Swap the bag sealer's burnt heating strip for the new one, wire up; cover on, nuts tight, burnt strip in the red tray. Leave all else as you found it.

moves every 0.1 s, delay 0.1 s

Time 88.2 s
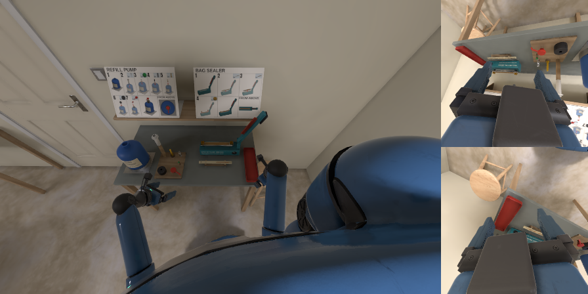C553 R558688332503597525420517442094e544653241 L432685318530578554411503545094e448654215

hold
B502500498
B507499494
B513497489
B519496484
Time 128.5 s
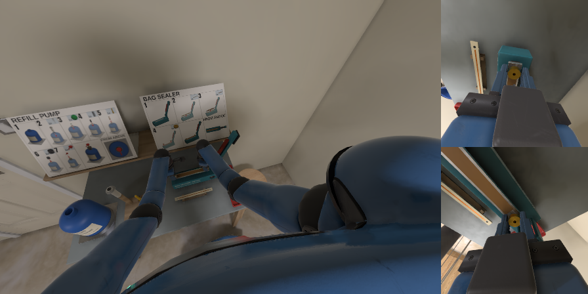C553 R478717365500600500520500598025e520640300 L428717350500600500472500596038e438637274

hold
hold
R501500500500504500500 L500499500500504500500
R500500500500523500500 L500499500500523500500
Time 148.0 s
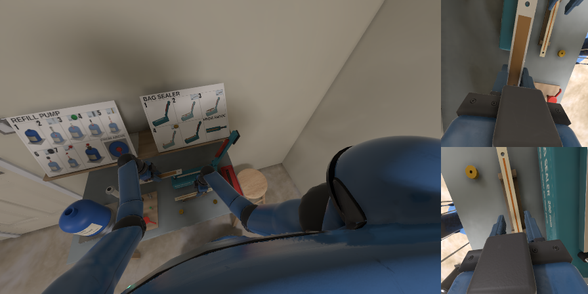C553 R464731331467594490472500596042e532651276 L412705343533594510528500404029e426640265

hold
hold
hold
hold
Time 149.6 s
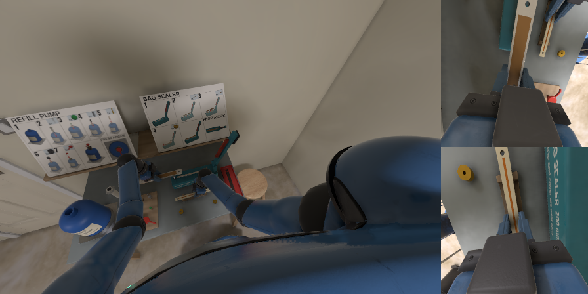C553 R461738330467594490472500596019e527650281 L412705343533594510528500404029e425640265

R501499500
hold
hold
hold
R500486500
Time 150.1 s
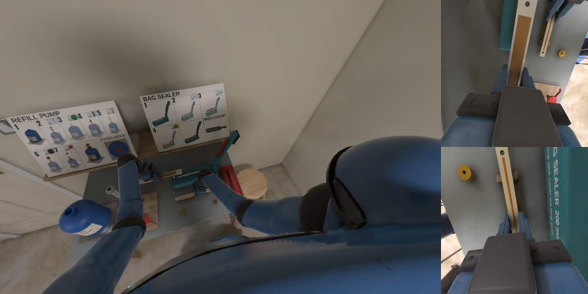C553 R461738330467594490472500596019e527650281 L412705343533594510528500404029e425640265

R499470501
R499459505
R498455513
R497461526
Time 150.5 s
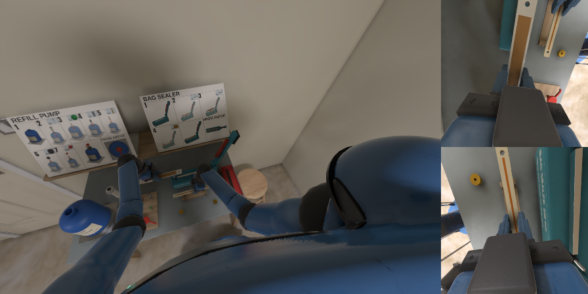C553 R461724332467594490472500596019e530651278 L412705343533594510528500404029e425640265

R495471539
R491484546
R489494547
R491501537
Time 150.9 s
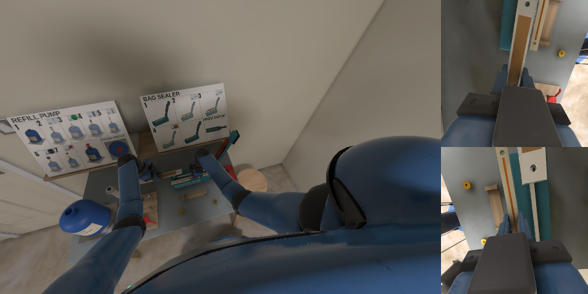C553 R458714349467594489471501596019e524646289 L412705343533594510528500404029e425640265

R494505524
R497504510
R499500502
hold
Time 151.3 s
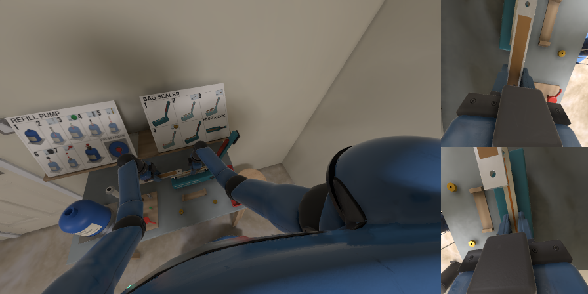C553 R455716358467594490472501596019e518639300 L412705343533594510528500404029e425640265

hold
R501501500
R500503500
R500504500
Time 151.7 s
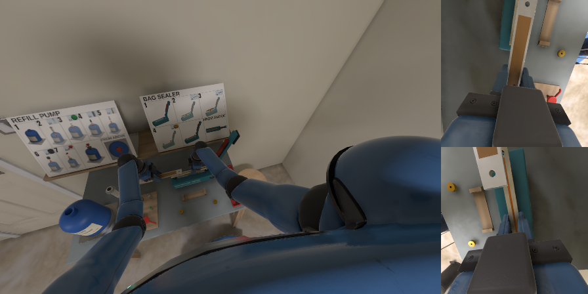C553 R455716359467594490472500596019e518639301 L412705343533594510528500404029e425640265

R500505499
R501507499
R501509499
R500510500
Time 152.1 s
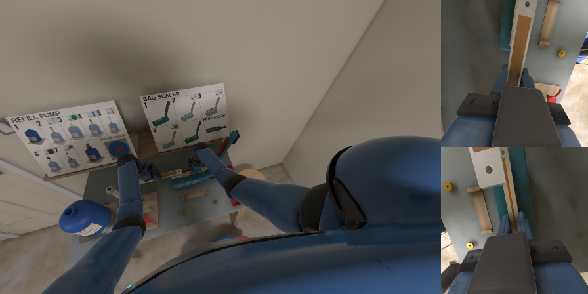C553 R455719358467594490472501596019e517638301 L412705343533594510528500404029e425640265

R500510500
R500505500
hold
hold
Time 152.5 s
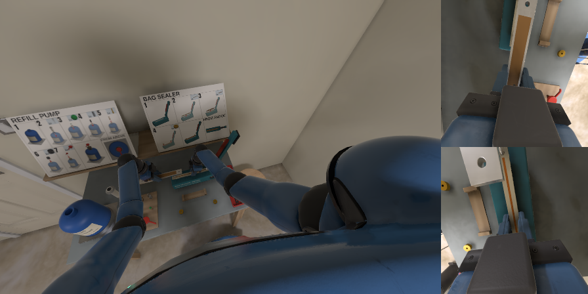C553 R455722358467594490472500596019e516637303 L412705343533594510528500404029e425640265

R501500499500500500517
hold
R500500500
hold
hold
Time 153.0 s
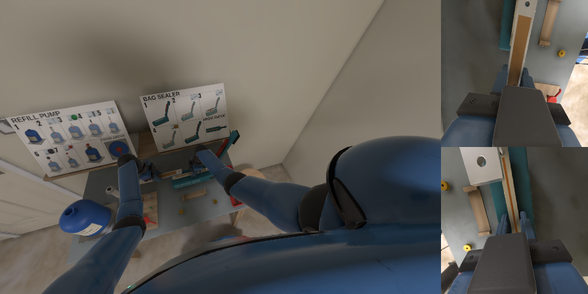C553 R455722359467594490472501596033e516637303 L412705343533594510528500404029e425640265

hold
hold
hold
R500487500
R503475498500501500510
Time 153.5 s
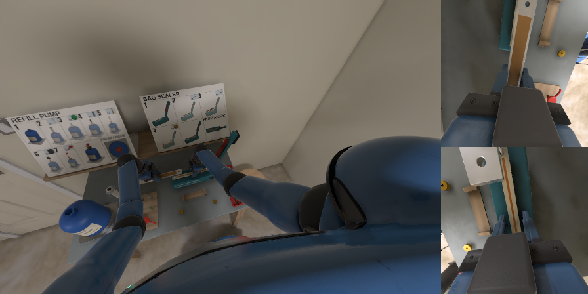C553 R455722358467594490472501596036e516636303 L412705343533594510528500404029e425640265

R514478486500505498500
R526486474501508496500 L502499500
R533496467501510495500 L512501504
R536505465500512495500 L524503508
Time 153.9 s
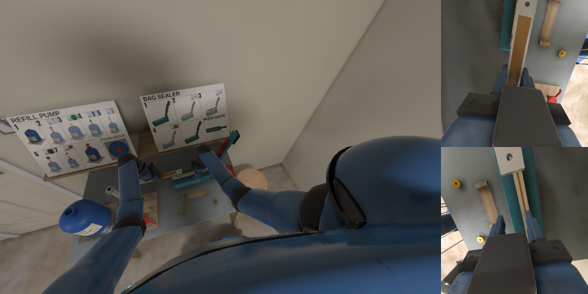C553 R463713351470595494480500598046e524645291 L413705343533594510528500404029e426640265

R536513464500512494500 L535505513
R534518465500512492500 L542507516
R531524466500512491500 L544507518
R528528467500512490500 L544508517
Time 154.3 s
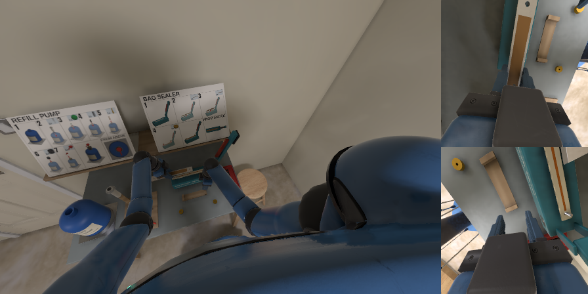C553 R480721334482598500501501600046e537653270 L431708351532594509528500404029e432639269

R526530468499511489500 L544511516
R524530470499510489500 L540513514
R520526475499508491500 L530514510
R514518482500506494500 L518513506
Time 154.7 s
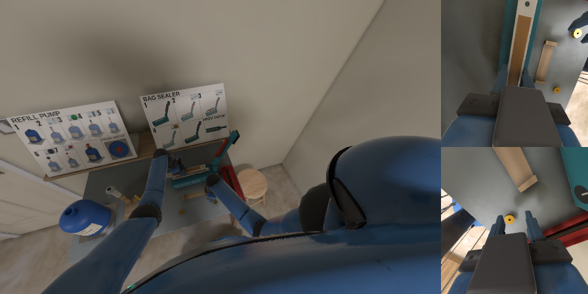C553 R490734321497600500517500599046e542654263 L448714357532594509528500404029e439636275

R507509490500504497500 L508508502
hold
R500500500
hold
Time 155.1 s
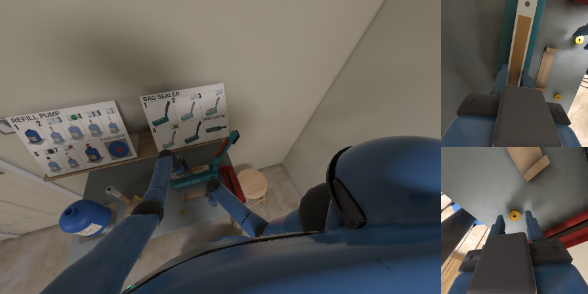C553 R492736319500600500520500598046e543654261 L451716357533594510528500404029e439635276

hold
L500501500
L500502500
L500503500
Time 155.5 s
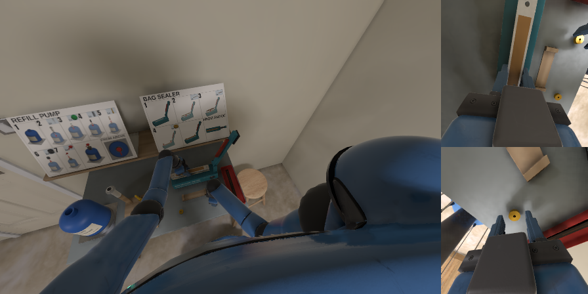C553 R492737319500600500520500598046e543654261 L451717357533594510528500404029e439635276

L499505500
L500507500
L500507500
L500507500
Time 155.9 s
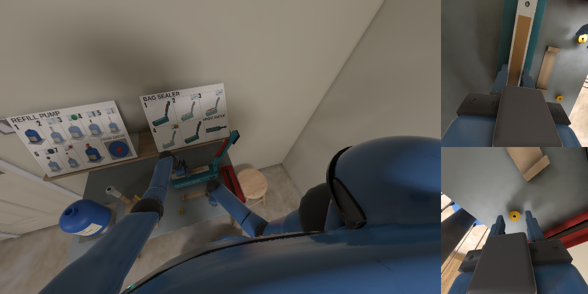C553 R492736319500600500520500598046e543654261 L451720357533594510528500404029e439634278

L500507500
hold
hold
hold
L500500499500500500517
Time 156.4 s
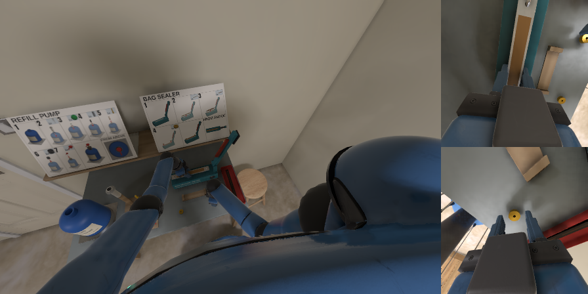C553 R492736319500600500520500598046e543654261 L451722357533594510528500404029e439632280

hold
hold
L500500500
hold
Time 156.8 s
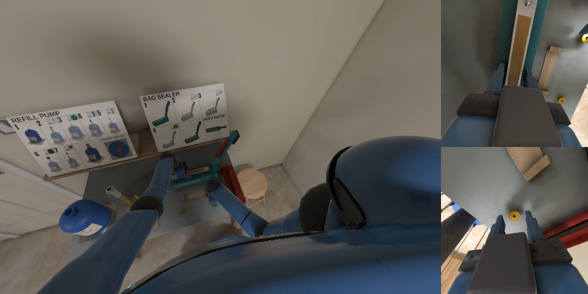C553 R492737319500600500520500598046e543654261 L451722357533594510528500404046e439633279

hold
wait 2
L500487499
L499476497500497500500
L496480485498488501500
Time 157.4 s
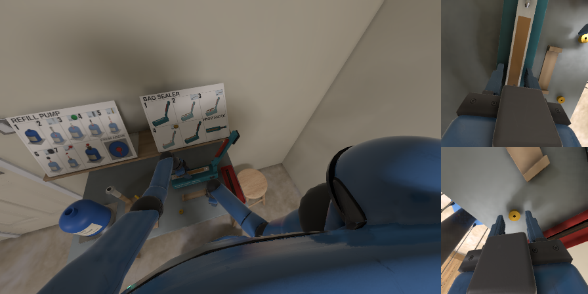C553 R492737319500600500520500598046e543654261 L451720357533594510528500404046e439634278

L494489472497479502500
L492495463497472503500
L490501457496466503500
L490509453495462503500
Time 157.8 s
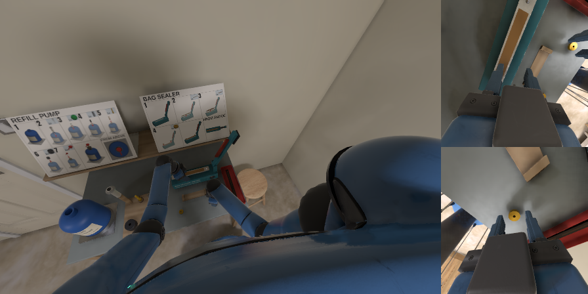C553 R492737319500600500520500598046e543654261 L448713347526595515554499416046e441646259

L491516453493459502500
L492522454492457501500
L494526456491456500500
L496529458489457500500
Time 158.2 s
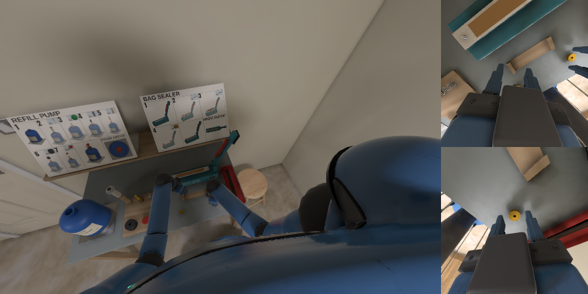C553 R492736319500600500520500598046e543654262 L443720327512598518593495464046e444653237

L497531459488457501500
L497529463489461502500
L498522471491470502500
L499514481494480502500
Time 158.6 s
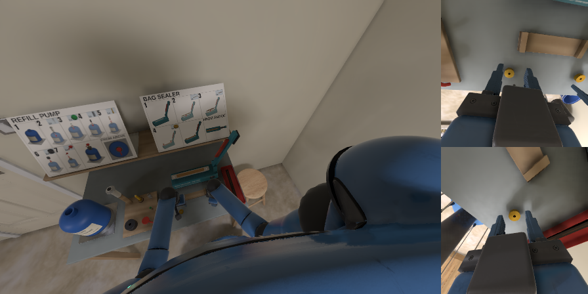C553 R492736319500600500520500598046e543654261 L442733309502600506596496528046e445654228

L500506491497491501500
L500501498
hold
hold
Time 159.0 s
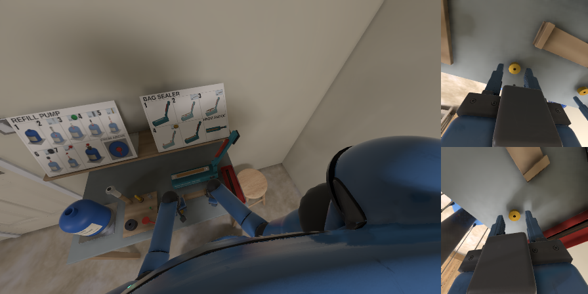C553 R492736319500600500520500598046e543654261 L441736304500600500589500545046e445654227

R500505500500500500496 L500505500500500500496
R500510500 L500510500
R500511500 L500511501
R499509500500500500506 L500509501
R500505499 L500505500
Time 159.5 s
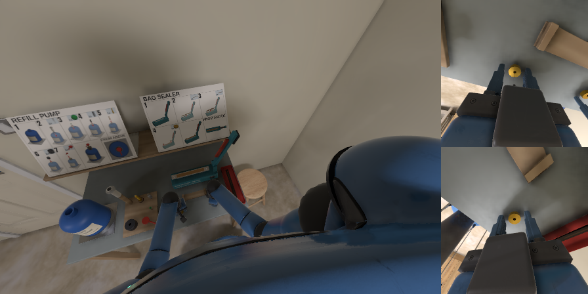C553 R492740319500600500520500598042e542654262 L441740304500600500589500545042e445654228

hold
hold
R500500500500500500474 L500500500500500500474
hold
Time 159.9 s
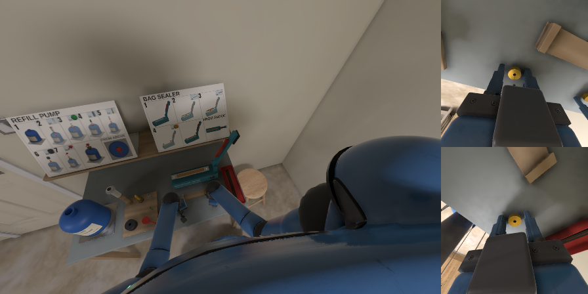C553 R492741319500600500520500598042e542654263 L441741304500600500589500545042e445654229

hold
hold
hold
hold
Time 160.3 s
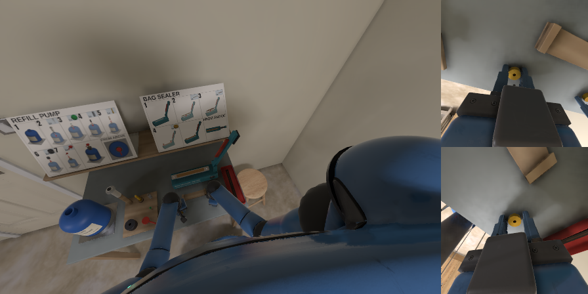C553 R492742319500600500520500598027e542654263 L441742304500600500589500545026e445654229

hold
hold
R500487501 L500487501500499500500
R499475504 L499475504500496500500
R495469515 L496469514499486500500
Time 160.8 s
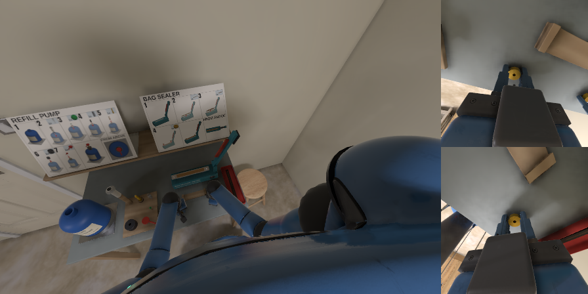C553 R492739319500600500520500598026e543654262 L441739304500600500589500545026e445654228

R491467527 L492467526499476500500
R489468534 L490468535500469500500
R489471538 L488471538500466500500
R488475540 L488474539500464500500
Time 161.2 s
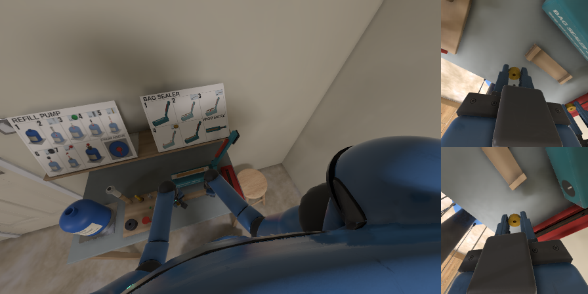C553 R488724331499600500520500598026e536653271 L438724316500600500564500577026e444653240

R487478540500499500500 L488477541500463500500
R487482542 L487482542500461500500
R487487543 L487487543500460500500
R488491541 L488492540500464500500
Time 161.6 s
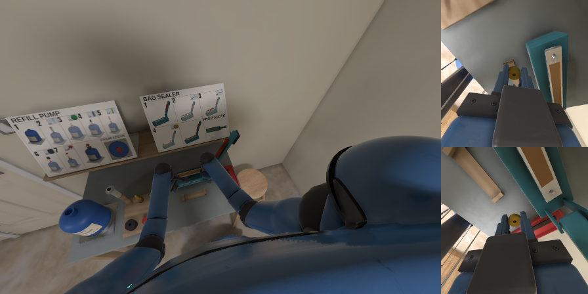C553 R483715347500600500519500598026e529650282 L433715332500600500519500598026e442648253

R489495536 L489495536501470500500
R492501527 L492500527501481500500
R495504517 L495504517501492500500
R497503508 L497503507
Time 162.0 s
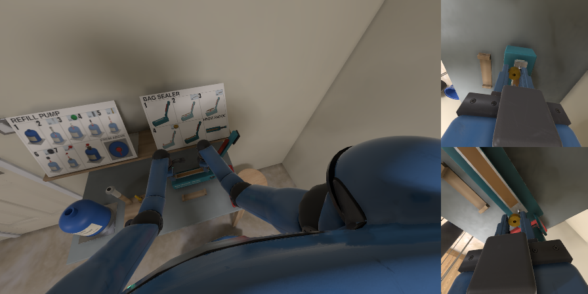C553 R479714363500600499519501598026e521641298 L428714348501600500473500596026e438638272

L499500502
L501499500500500501500
L501499499
L500499500500500500500
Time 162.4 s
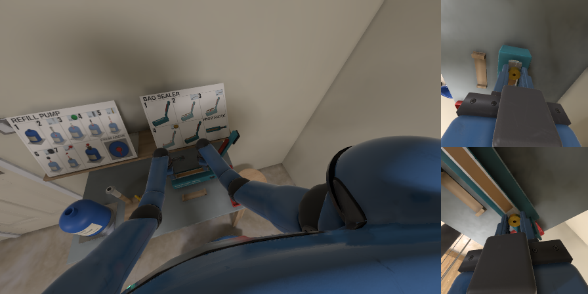C553 R478715365500600500519500598026e520641299 L428715350500600500472500596026e438637273

L500500500
R500502500 L500503500
R500505500 L500505500
R500505500 L500505500
